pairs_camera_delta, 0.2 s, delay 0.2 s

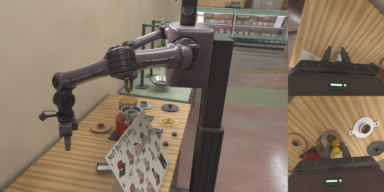R -101 -45 1718, -4 93 37, 69 -25 69, 32. L -320 208 1087, -3 93 37, -19 -37 91, 30. Base. Camera 780, 3 -93 -37

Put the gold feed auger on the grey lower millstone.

R: position x=+13 y=+14 z=-114 rotation rx=-0.8 ry=+18.2 rz=+6.9 grip=-32 | L: position x=+0 y=+0 z=+0 rotation rx=+0.1 ry=+0.0 rz=+0.0 | base forward=+0 left=+0 turn_left=+0.0
